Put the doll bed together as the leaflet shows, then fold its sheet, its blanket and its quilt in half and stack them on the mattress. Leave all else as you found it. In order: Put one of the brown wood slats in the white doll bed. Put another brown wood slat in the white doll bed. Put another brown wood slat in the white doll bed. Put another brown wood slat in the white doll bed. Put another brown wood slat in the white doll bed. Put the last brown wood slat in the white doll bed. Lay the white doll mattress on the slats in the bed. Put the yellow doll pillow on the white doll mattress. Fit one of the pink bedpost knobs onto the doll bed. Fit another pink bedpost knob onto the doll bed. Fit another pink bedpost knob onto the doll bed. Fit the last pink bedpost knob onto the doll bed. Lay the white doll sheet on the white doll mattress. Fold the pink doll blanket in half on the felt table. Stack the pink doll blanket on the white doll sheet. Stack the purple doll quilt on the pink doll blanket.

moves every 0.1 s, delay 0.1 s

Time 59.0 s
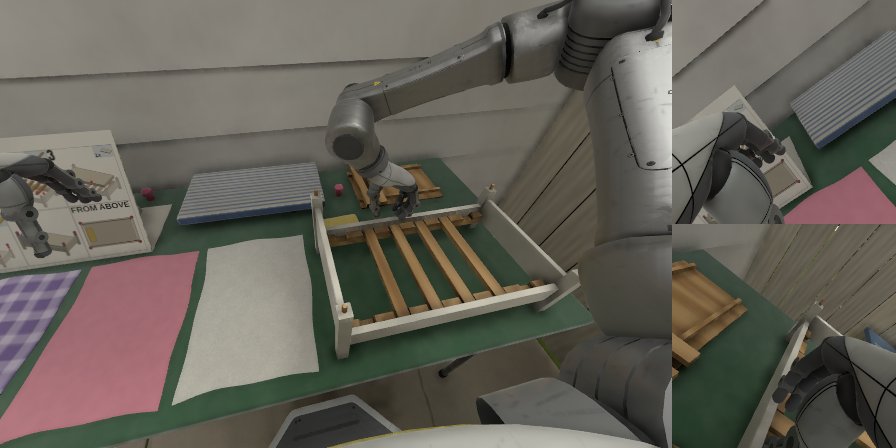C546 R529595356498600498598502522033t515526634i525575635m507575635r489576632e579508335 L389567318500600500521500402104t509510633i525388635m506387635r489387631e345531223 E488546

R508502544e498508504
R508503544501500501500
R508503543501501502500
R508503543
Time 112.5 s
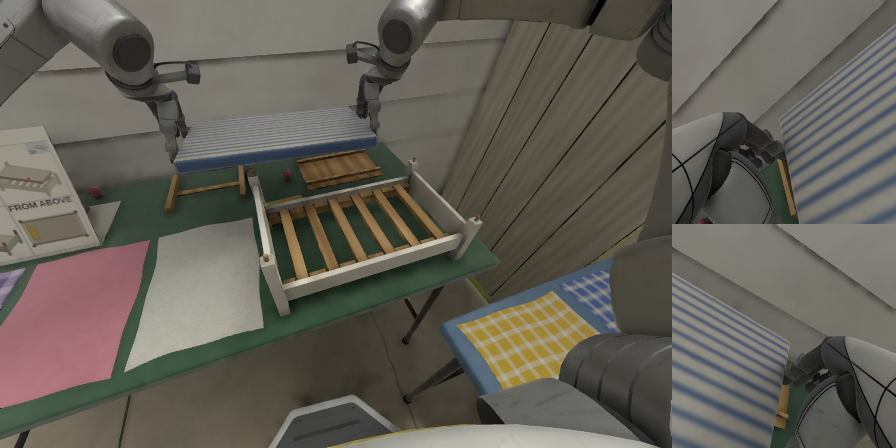C546 R517562398496600499487500599098t509494633i524604637m507613635r489613632e597503324 L413562371487599497537502407099t509506633i525395637m506387635r489387631e369539291 E488546

R529500489i501500500 L535500486500498500500e513479510
R529500488500500500500i501498501 L535500486500497500500e515475510
R529501488500499500500 L534500485e517474510
R530501488i502499500 L534500485500498500500e519474510
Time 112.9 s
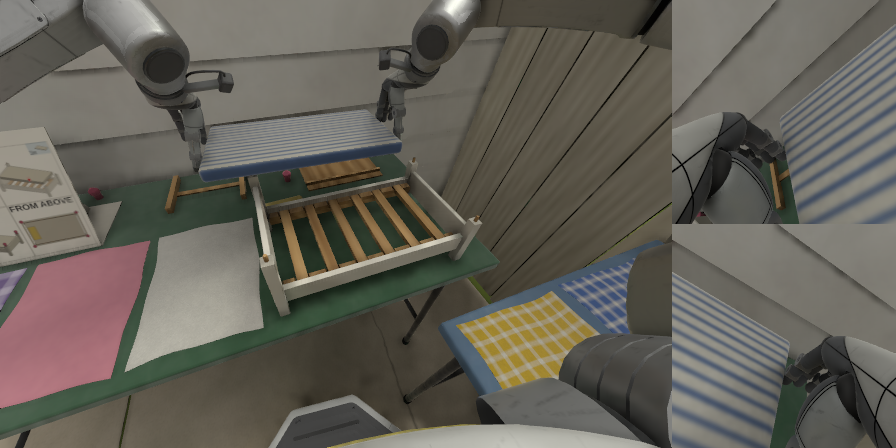C546 R530563394496600501485499599098t509494633i524604637m507613635r489613632e609505317 L426563365486599498539504408099t509506633i524396637m506387635r489387631e373530294 E488546

R530500488500499500500 L534500486500497500500i500495499e521473510
R530500489 L534500486i500493499e523473510
R530500488501499500500i501499501 L533500485501497500500i500493499e524477511
R530501488i501498501 L533500485e525479511
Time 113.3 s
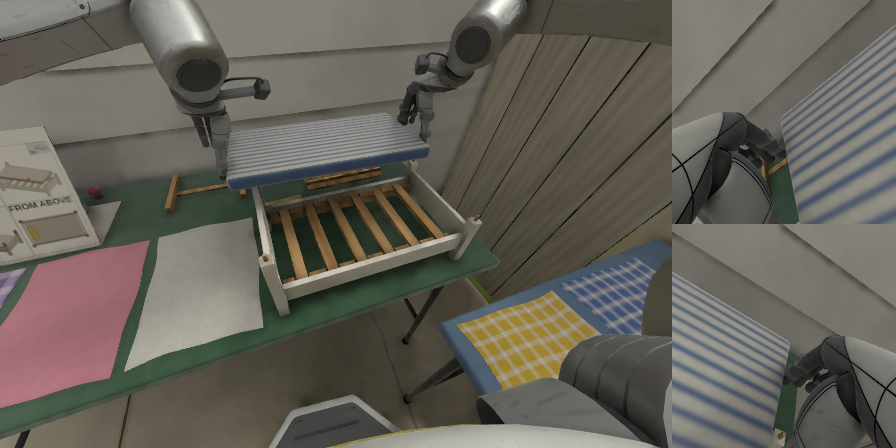C546 R545563389496600501483498599098t509494633i524604637m507613635r489613632e619507309 L441563359486599498541504409101t509506633i525391636m506387635r489387631e381518297 E488546

R530501488500499500500i501498500 L533500485e527480511
R529501489500499501500i501499500 L532500486500498499500e529480510
R528502488501499500500i501501499 L532501485500497499500e530481510
R527504487501499500500 L531503485e531481508
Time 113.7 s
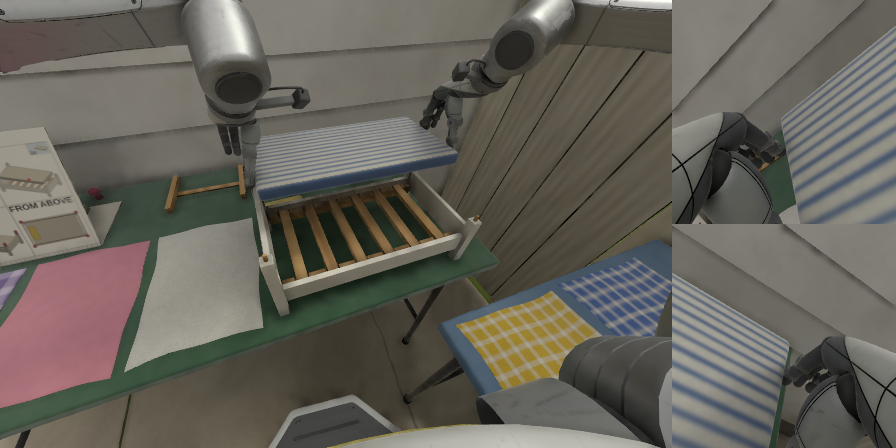C546 R559564385495600502482497598098t509494633i524604637m507613635r489613632e628510298 L455564353486599499543505410102t509506633i524390636m506387635r489387631e391509301 E488546

R524506487500499500500 L528505485500498500500e530483507
R520510487i501498501 L524507486
R516512486i501497502 L521511486
R513514486 L519514486e521502510
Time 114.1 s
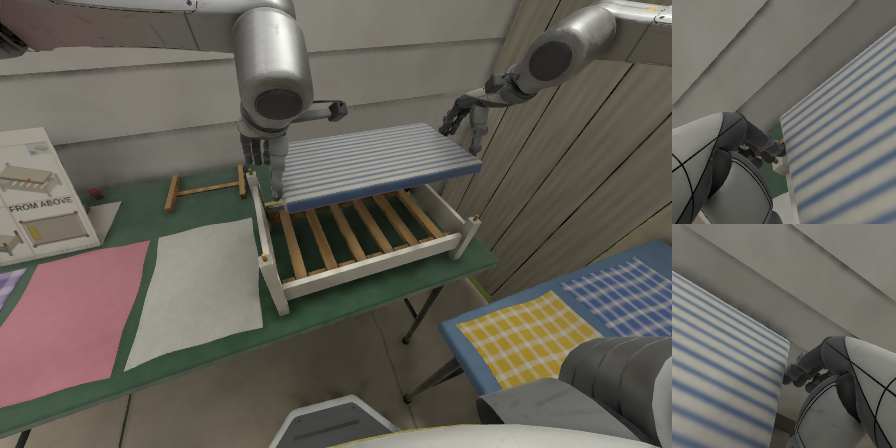C546 R569567381495600502480497598097t510495633i524604636m507613635r489613632e634513289 L466566348485599499544506410102t509506633i524390636m506387635r489387631e402502304 E488546

R512515486i501499500 L517515487e522496507
R511515486i501500499 L516515488e522495506
R509514488i502502499 L514516488e520500507
R505514491500500500500 L511515491e516506508
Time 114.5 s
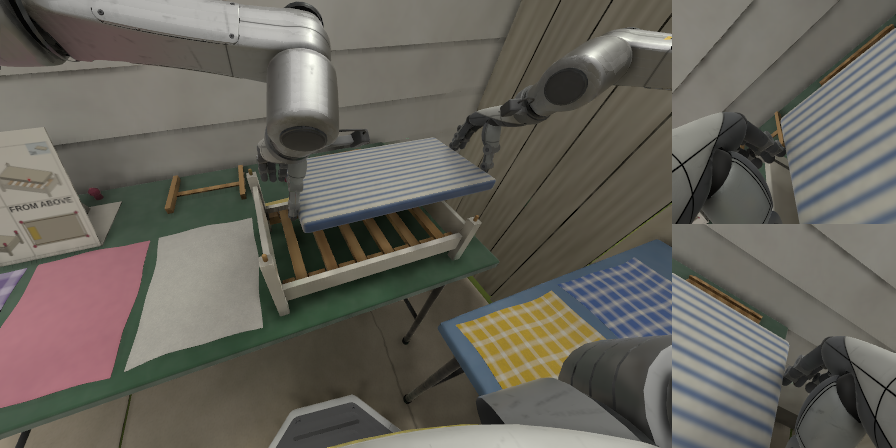C546 R577575376495600502480497598098t509494633i524603637m507613635r489613632e638516282 L474574342485599499544506410102t509506633i524390636m506387635r489387631e410502307 E488546

R501514494 L508514495
R499513496i501500500 L505514497i501497499
R498512496 L503513498
R497511496i501499501 L502512499i501497499
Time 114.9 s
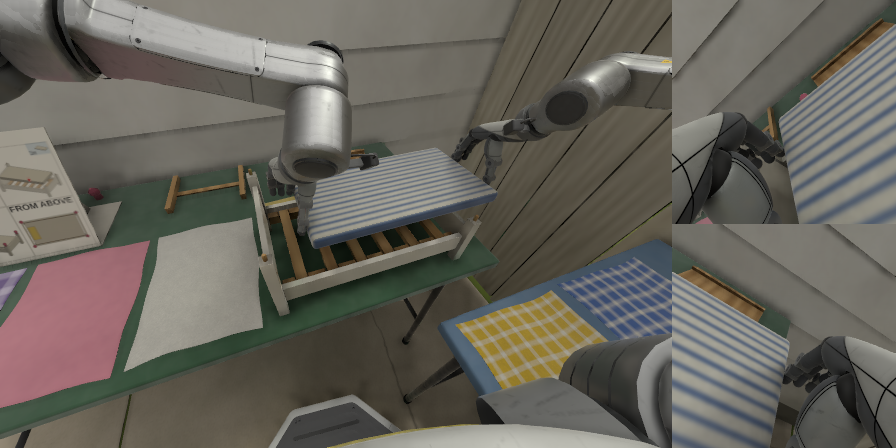C546 R579581374496600502479497598097t510495633i525605636m507613635r489613632e639517280 L477581339486599499544505410102t509506633i524390635m506387635r489387631e414504310 E488546

R496511497i501498501 L502512499i501497499
R496510498i501499500 L502511500
R496507498 L502508500i501497499
R496504498i502501499 L502505500
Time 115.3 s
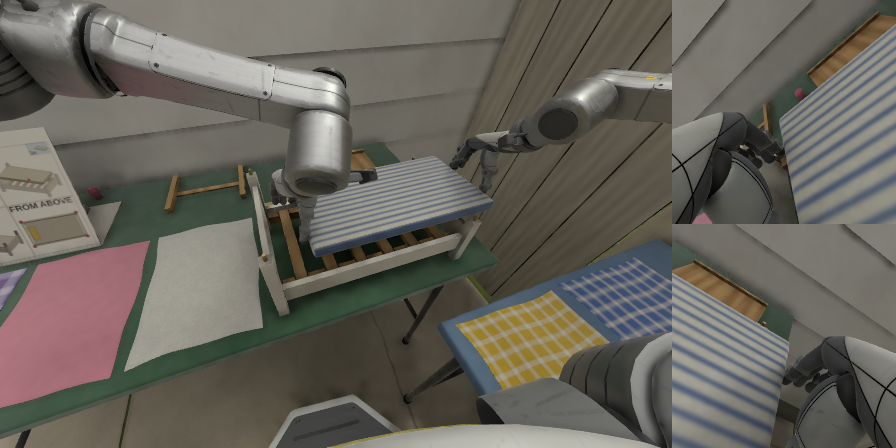C546 R579587373495600502479497598098t509494633i524604637m507613635r489613632e639518281 L478586339486599499544505410102t509506633i525388635m506387635r489387631e415507311 E488546

R496502498 L502503500
Ri502500500
Ri502501500
R497501497i502500500
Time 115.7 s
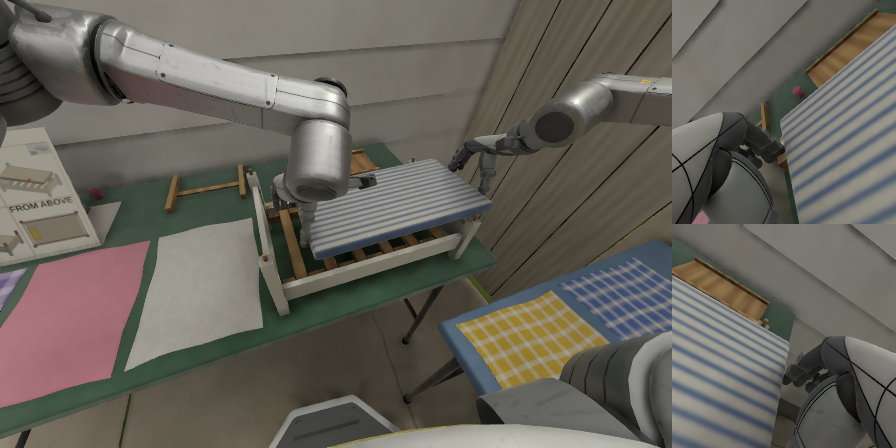C546 R579588374496600501479498598098t509494633i524604636m507613635r489613632e639518282 L478588339486599499543505410103t509506633i525387635m506387635r489387631e415509312 E488546

Li501499500
hold
Ri501499501 Li501500500
Ri501498501
Ri501497501
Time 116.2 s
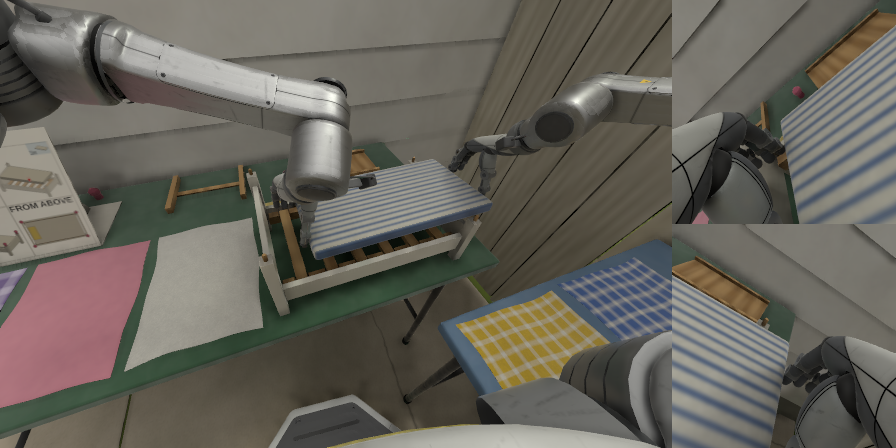C546 R580588374496600501480498598098t509494633i524604637m507613635r489613632e639518282 L478588339486599499543505410103t509506633i525387635m506387635r489387631e415509312 E488546

Ri501498500
hold
Ri502499500
Ri502498501 Li500501500
hold
Ri502498500
Ri502499500
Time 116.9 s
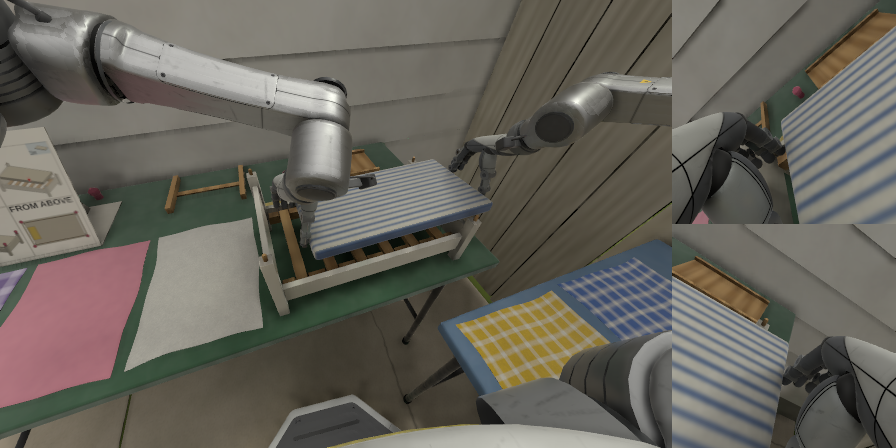C546 R580588374496600501479498598098t509494633i524604637m507613635r489613632e639518282 L478588339486599499543505410102t509506633i525388635m506387635r489387631e415509312 E488546

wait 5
Ri501500500 Li501501500
Li501502501
Li500504501
L502499500
Li500504501
Li500503501
